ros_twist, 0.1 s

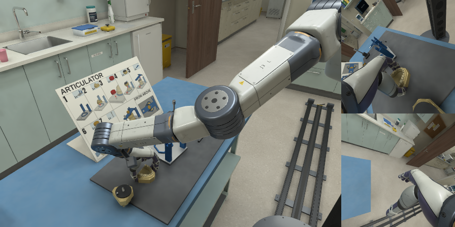R 583 2 538, 0 0 -100, 100 0 0, 96, tips 15 -12 123, 21 106 124, 4 106 125, -13 107 122, -28 104 102. L 236 661 29, 0 0 -100, -29 96 0, 54, tips 15 -11 124, 23 -80 125, 6 -80 125, -9 -40 59, -21 -40 54. Base. Camera -317 792 630, 78 -32 -54, -38 -92 0

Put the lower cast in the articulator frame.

right_twist: {linear: {x: 0.000, y: 0.000, z: 0.000}, angular: {x: 0.00, y: 0.00, z: 0.00}}
right_gripper: {position: 0.096}
right_thumb: {thumb_x: 0.000, thumb_y: 0.000, thumb_z: 0.000}
right_index: {index_x: 0.000, index_y: 0.000, index_z: 0.000}
right_middle: {middle_x: 0.000, middle_y: 0.000, middle_z: 0.000}
right_ring: {ring_x: 0.000, ring_y: 0.000, ring_z: 0.000}
right_little: {little_x: 0.000, little_y: 0.000, little_z: 0.000}
left_twist: {linear: {x: 0.000, y: 0.000, z: 0.069}, angular: {x: 0.00, y: 0.00, z: 0.00}}
left_gripper: {position: 0.040}
left_thumb: {thumb_x: 0.000, thumb_y: 0.000, thumb_z: 0.000}
left_index: {index_x: 0.000, index_y: 0.000, index_z: 0.000}
left_middle: {middle_x: 0.000, middle_y: 0.000, middle_z: 0.000}
left_ring: {ring_x: 0.000, ring_y: 0.000, ring_z: 0.000}
left_little: {little_x: -0.004, little_y: -0.009, little_z: -0.010}
cmd_vel: {linear: {x: 0.000, y: 0.000}, angular: {z: 0.00}}
